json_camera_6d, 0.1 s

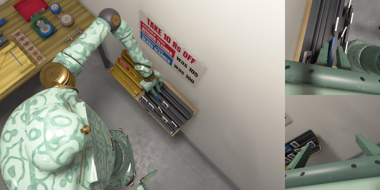R 91 413 1078, 80 -41 44, 49 87 -9, 110. L 79 -16 1279, 36 61 70, -72 66 -21, 21. Base. Camera 1373, 0 -30 -95
{"right": {"position": [0.091, 0.413, 1.078], "rotation": [0.344, -0.283, -0.896, 0.488, 0.869, -0.087], "gripper": 0.110}, "left": {"position": [0.079, -0.016, 1.279], "rotation": [0.593, 0.433, -0.679, -0.720, 0.662, -0.208], "gripper": 0.021}, "base": [0.000, 0.000, 0.000]}

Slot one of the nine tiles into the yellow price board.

{"right": {"position": [0.091, 0.413, 1.078], "rotation": [0.343, -0.283, -0.896, 0.488, 0.868, -0.087], "gripper": 0.110}, "left": {"position": [0.101, 0.007, 1.273], "rotation": [0.607, 0.457, -0.650, -0.720, 0.662, -0.207], "gripper": 0.021}, "base": [0.000, 0.000, 0.000]}
